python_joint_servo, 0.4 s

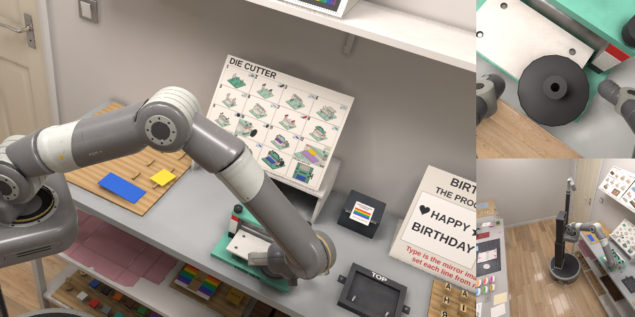R joints 35 52 -8 79 21 83 -67, 621 -272 94, 24 55 -80, 93 -37 2, 97, tips 0 -65 175, 30 124 157, 0 56 178, -30 125 157. Torso joints 793. Camera 45 -854 1011, 45 66 -60, 88 -46 15
arm.servo_j([0.616, 0.900, -0.146, 1.380, 0.360, 1.452, -1.177])
arm.gripper.move(0.097)
arm.move_thumb(0.000, -0.065, 0.175)
arm.move_index(0.030, 0.124, 0.157)
arm.move_middle(0.000, 0.056, 0.178)
arm.move_ring(-0.030, 0.125, 0.157)
torso.move(0.793)

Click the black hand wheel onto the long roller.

arm.servo_j([0.784, 1.071, -0.029, 1.229, 0.355, 1.755, -1.376])
arm.move_thumb(0.000, -0.062, 0.176)
arm.move_middle(0.000, 0.058, 0.178)
arm.move_ring(-0.030, 0.124, 0.158)
